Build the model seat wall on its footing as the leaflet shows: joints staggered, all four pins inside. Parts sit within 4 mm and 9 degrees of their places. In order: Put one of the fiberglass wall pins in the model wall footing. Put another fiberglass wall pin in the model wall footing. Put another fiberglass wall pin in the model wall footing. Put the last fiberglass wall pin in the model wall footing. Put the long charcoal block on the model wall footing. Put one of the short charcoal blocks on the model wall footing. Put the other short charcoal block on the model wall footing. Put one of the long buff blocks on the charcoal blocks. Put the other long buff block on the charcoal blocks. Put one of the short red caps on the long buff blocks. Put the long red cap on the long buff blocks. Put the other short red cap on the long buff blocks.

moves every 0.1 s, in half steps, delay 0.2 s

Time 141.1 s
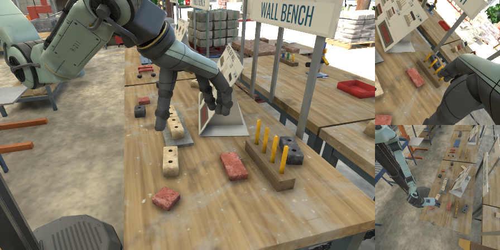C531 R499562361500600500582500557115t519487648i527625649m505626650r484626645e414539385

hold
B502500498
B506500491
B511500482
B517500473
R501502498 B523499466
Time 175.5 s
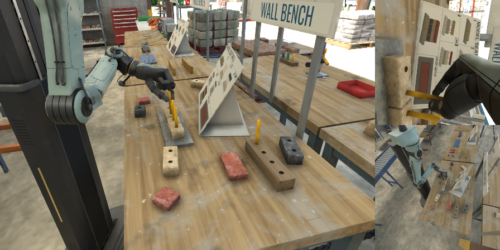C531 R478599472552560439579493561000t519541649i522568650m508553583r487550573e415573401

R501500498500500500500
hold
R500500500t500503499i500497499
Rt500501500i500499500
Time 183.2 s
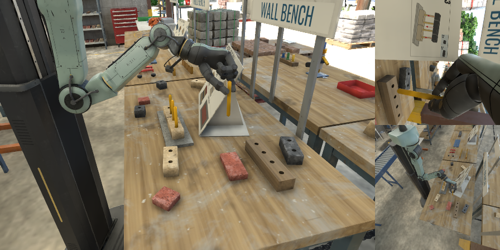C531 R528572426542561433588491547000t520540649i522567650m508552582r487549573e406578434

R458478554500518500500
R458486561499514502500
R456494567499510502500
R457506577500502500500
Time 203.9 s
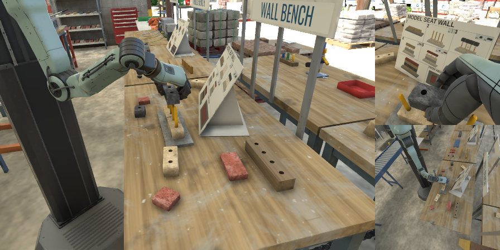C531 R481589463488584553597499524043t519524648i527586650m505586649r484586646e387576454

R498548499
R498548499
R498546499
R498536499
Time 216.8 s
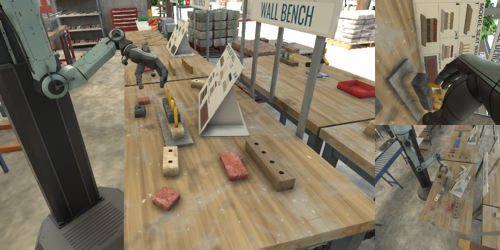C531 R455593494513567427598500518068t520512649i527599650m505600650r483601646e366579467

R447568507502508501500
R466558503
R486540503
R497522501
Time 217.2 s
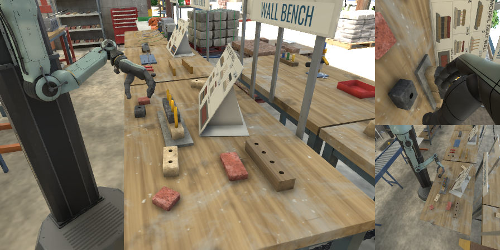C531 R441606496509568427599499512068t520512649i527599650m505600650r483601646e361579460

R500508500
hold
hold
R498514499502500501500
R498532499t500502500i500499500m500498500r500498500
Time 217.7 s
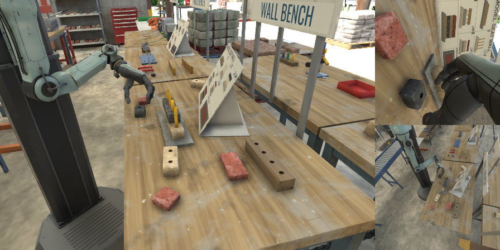C531 R440610496509568427599500512068t520512649i527599650m505600650r483601646e361579459

R500544500t500501500i500501500m500499500r500496500
R499546502t500505500i500498500m500498500r500494500
R499540502t500501500i500499500r500499500
R500532500t500504500i500496500m500495500r500498500
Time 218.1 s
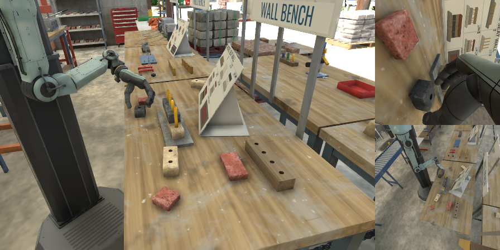C531 R440617496508568427599500512067t520514649i527599650m505599650r483598646e360579459

R500518500t500504500i500495500m500494500r500495500
Rm500494500
Rt500504500i500494500m500494500r500494500
R500500500t500504500i500494500m500494500r500494500
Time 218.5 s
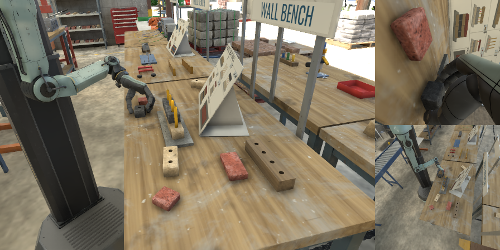C531 R440623496508568427599500512057t520518649i527594650m505593650r483593646e360579459

Rt499504500i500494500m500494500r500494500
Rt499504500i500493500m500499500r500494500
Rt500505500i500493500r500494500
Rt500504499i500497499m500497499
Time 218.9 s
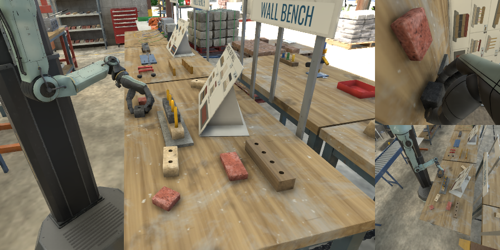C531 R440623496508568428599500512046t520522649i527588650m505587651r483585646e360579458

Rt501511498i500494498m500494498
Rt501519496i500490497m500493498
R500496500t501520496i500489498
R501478498t501520496i500488498m500493499r500499500
R506458495m500493498
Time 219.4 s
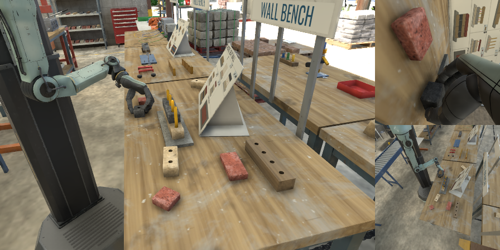C531 R440623496508568428599500512043t520524649i527586650m505586650r484580646e360579458

R520440478500498500500
R535428459
R545426446500496500500r500497499
R552430439
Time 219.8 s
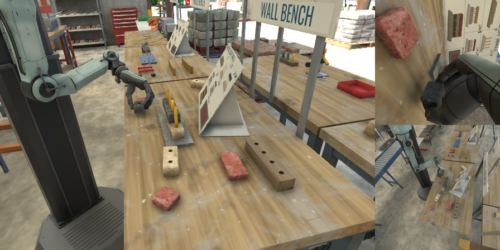C531 R442615494509569428599501512043t520524649i528586650m505586650r484580646e359579458

R555434434498496499500
R558436433498496499500
R559442431498494499500
R561446428
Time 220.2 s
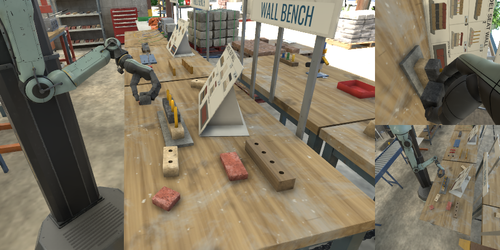C531 R453600481510569428599501515043t520524649i528586650m505586650r484577645e357579458

R564452425499496497500
R566458424499494497500
R568468423498494499500
R568476423498494499500
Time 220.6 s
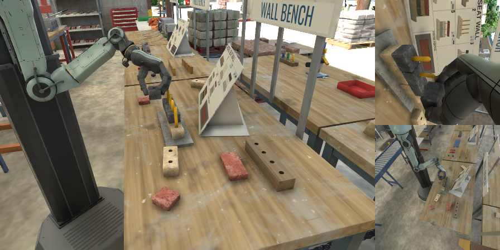C531 R466588465512569429598501518043t520524649i528586650m505586650r484577645e360579463

R562486431
R550498445499496497500
R531514465
R514526483498498499500
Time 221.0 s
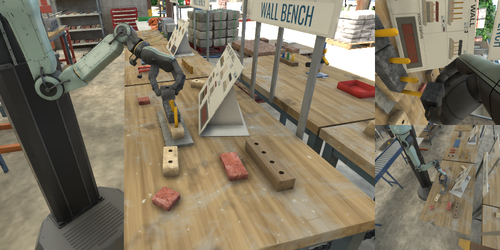C531 R480583448515569429598501521043t520524649i528586650m505586650r484577645e368579466

R505520496
hold
hold
R500500500
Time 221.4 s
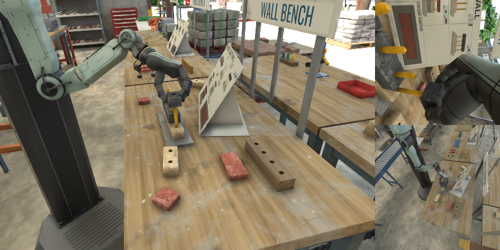C531 R485586443516569429597501523043t520524649i528586650m505586650r484577645e369579465

R500502500
R502506501
R502512504498500499500
R501518503
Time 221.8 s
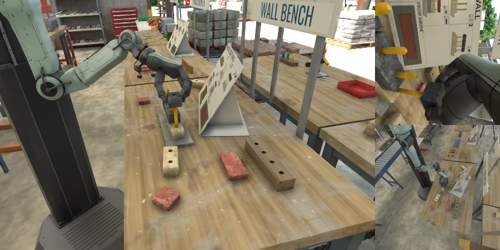C531 R485587443516569429597501523043t520524649i528586650m505586650r484577645e369579465

R499524502
R500534500
R500544500
R497548501
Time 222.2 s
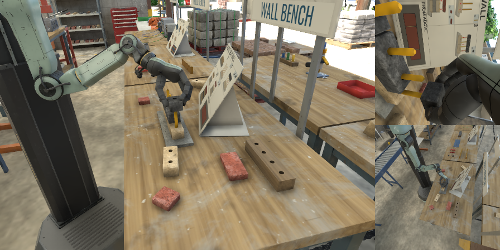C531 R485592444516568428597501523043t520524649i528586650m505586650r484577645e368579465

R497548501
R499548502
R500546500
R500536500
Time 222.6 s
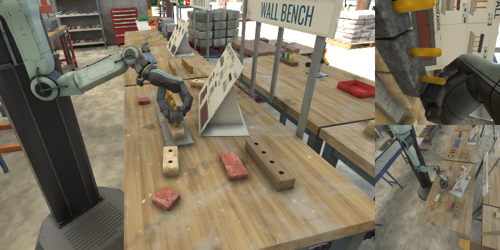C531 R485603444516568428597500523043t520524649i528586650m505586650r484577645e364579465

R499526502
R499514502
hold
hold
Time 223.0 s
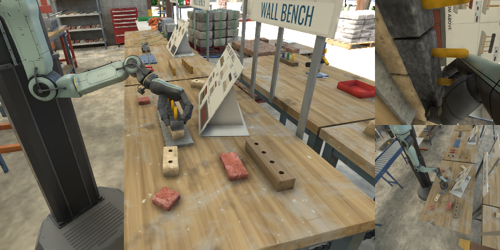C531 R485610444517568428597500523043t520524649i527585650m505586650r484577645e363579465

R500504500t500510499i500494499m500496500
Rt501500500i500499500m500499500
Rt500499500i500501500m500501500r500501500
R501500498t501501500i500499500m500500499r500501500
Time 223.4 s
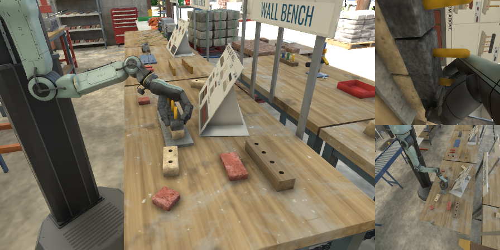C531 R485610444517568429597500523044t519523649i527586650m505586650r483577645e362579465

R501482498i500500499
R500458500t500501500i500501500m500501500r500501500
R501434506t500497499i500505500m500505500r500504500
R503422517500496500500t500493499i500510500m500508500r500511500
R506428541500492500500t500491500i500511500m500510500r500517501
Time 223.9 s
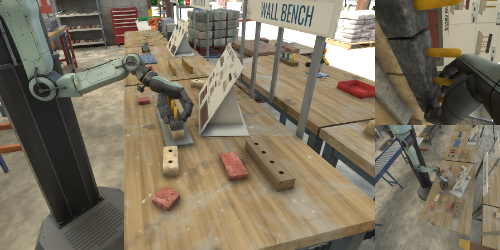C531 R485606444517568429597500523046t520521649i528587650m505587650r483578645e363579465

R511442566497490501500t500493500i500508500m500508500r500515501
R516462586497486501500t500497500r500511500
R517482599498484499500
R519492603498482499500
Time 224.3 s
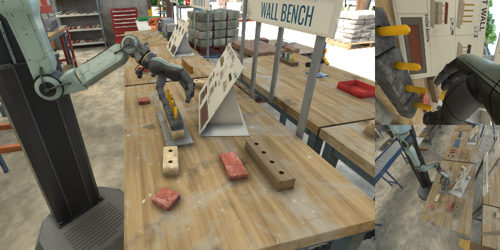C531 R487590452521567429596500528066t520513648i528599650m505598650r483595646e368579466

R518496605498482499500
R518498605498482499500
R516500603500482500500
R516502603500482500500
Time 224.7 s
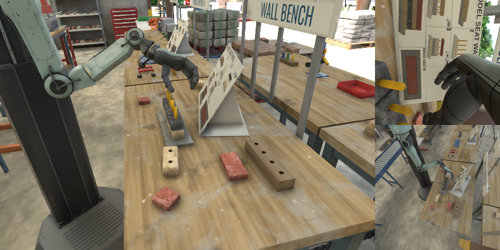C531 R491588475530566431591500540068t520512648i528600650m505599650r483600645e374579469

R519506603500482500500
R519508603498480499500
R518510605499480497500
R516512603501482498500
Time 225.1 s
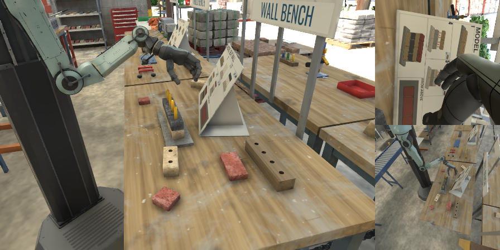C531 R496588498539565435585501552068t520512648i528600650m505599650r483600645e381577475

R518514602501482498500
R519516600501480498500
R518518602500480500500
R519520600498482499500
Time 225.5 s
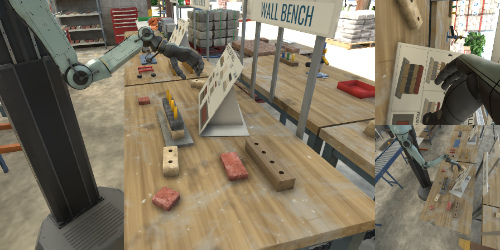C531 R500590521549563440577500563068t520512648i528600650m505599650r483600645e386575483

R519522600499482497500
R518526602501480498500
R517526599501480498500
R518528597501480498500
